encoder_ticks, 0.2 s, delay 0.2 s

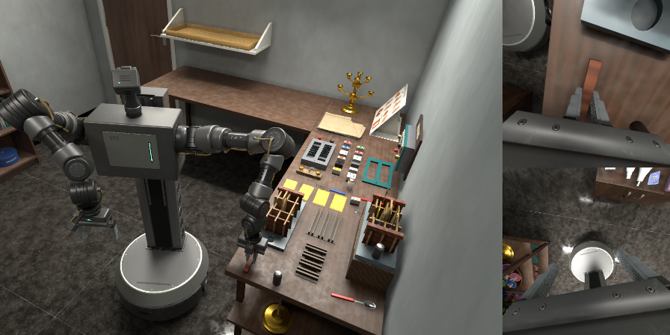R joints 133 -4 -134 110 -34 27 -159, 455 -35 161, 0 0 -100, 0 -100 0, 110. L joints -48 120 9 112 -44 4 -70, 393 520 15, 1 0 -100, 33 94 0, 17. Torso joints 652. Base. Camera 1221 489 1063, -81 0 -58, -4 100 6
3558,1999,527,3298,1664,2354,235,110,1501,3417,2156,3321,1551,2093,1254,17,652,0,0,2048

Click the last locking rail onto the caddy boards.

3559,1999,527,3299,1664,2353,236,110,1627,3408,2119,3363,1479,2118,1317,0,653,0,0,2048
